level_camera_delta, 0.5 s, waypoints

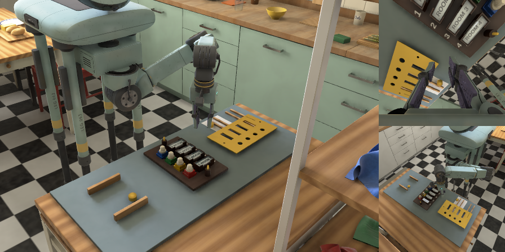R 57 664 1104, 1 100 8, -98 0 22, 31. Base. Camera 770, 1 53 85, 100 -1 0

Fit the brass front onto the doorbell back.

R620510560492405498500 B500500500
